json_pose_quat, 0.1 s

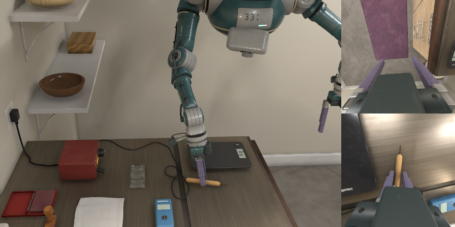R 397 -188 19, 15 18 -97, 96 -25 10, 24. L 312 274 157, 0 0 -100, 0 -100 0, 80. Camera 1396 -388 818, -88 7 -48, 7 100 2
{"right": {"position": [0.397, -0.188, 0.019], "rotation": [0.024, -0.783, -0.611, -0.114], "gripper": 0.024}, "left": {"position": [0.312, 0.274, 0.157], "rotation": [0.000, -1.000, 0.000, 0.000], "gripper": 0.080}}

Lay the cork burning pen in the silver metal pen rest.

{"right": {"rotation": [0.023, -0.783, -0.611, -0.114], "gripper": 0.000}}
